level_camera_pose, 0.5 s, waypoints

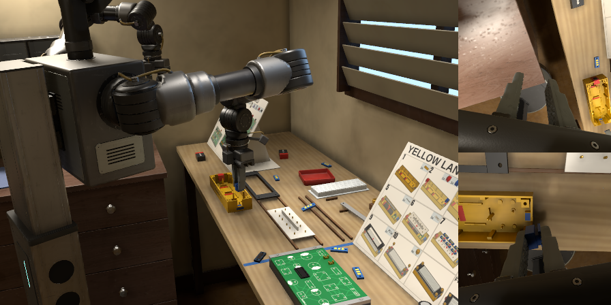R 1 553 1320, 0 100 1, 50 1 -87, 17. L -288 330 1713, 1 100 0, 95 -1 -30, 29. Base. Camera 1415, -2 32 95, 100 6 0
R500638580500600501550501413017 L428582678501600500595499470029 B500500500

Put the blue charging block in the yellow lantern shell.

R499645582500600500527501404000
